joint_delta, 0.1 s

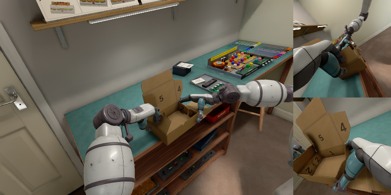R joints 51 48 -47 117 46 -27 73, 641 -17 833, -1 87 -50, 100 1 1, 119, tips 19 -25 144, 29 145 144, 6 142 148. L joints 49 49 -16 109 103 -72 -59, 629 212 905, 13 -37 -92, -7 92 -39, 26, tips 21 -35 153, 30 -81 154, 6 -83 155. Torso joints 423. Base. Camera 159 499 1431, 72 -42 -56, -57 -82 -11

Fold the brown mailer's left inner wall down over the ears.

R505498494497508497497500t501510504i500493503m500494502 L512498483505479498514504t500500501i500499500m500493502 B500500500
